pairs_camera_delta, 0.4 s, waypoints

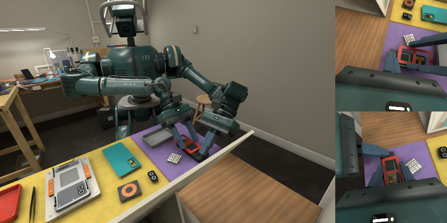R 69 99 519, 43 88 -19, -82 30 -49, 47. L 112 122 490, -48 87 -6, -58 -27 77, 0. Base. Camera 360, -6 -90 -44

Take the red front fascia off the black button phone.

R: position x=-64 y=+7 z=-42 rotation rx=+0.0 ry=-0.4 rz=-0.2 grip=-11 | L: position x=+9 y=-13 z=-3 rotation rx=+0.9 ry=+0.1 rz=-0.5 grip=+1 | base forward=+0 left=+0 turn_left=+0.0
